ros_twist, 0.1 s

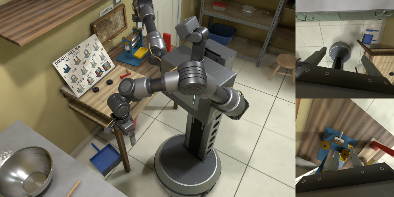R -240 -823 209, -1 0 -100, -87 50 1, 33. L 528 7 329, 0 0 -100, 0 -100 0, 110. Base. Camera 810 557 1213, -42 -54 -73, -75 65 -5

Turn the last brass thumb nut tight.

right_twist: {linear: {x: 0.000, y: 0.003, z: 0.003}, angular: {x: 0.03, y: -0.02, z: 2.04}}
right_gripper: {position: 0.033}
left_twist: {linear: {x: 0.000, y: 0.000, z: 0.000}, angular: {x: 0.00, y: 0.00, z: 0.00}}
left_gripper: {position: 0.110}
cmd_vel: {linear: {x: 0.000, y: 0.000}, angular: {z: 0.00}}
